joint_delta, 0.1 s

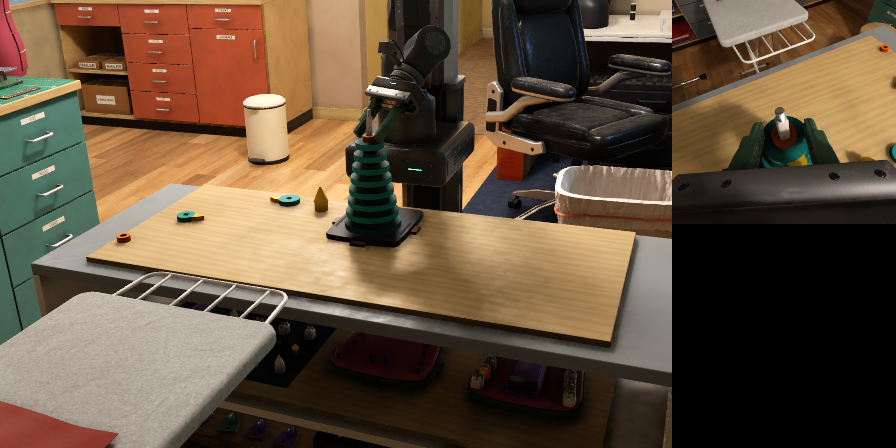R joints -23 25 127 -109 37 -34, 502 76 220, 73 -31 -61, -39 -92 0, 44. Torso joints 498. Base. Camera 1922 642 662, -84 -38 -38, -40 92 -5

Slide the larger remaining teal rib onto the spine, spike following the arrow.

R479478506542505470520 B500500500
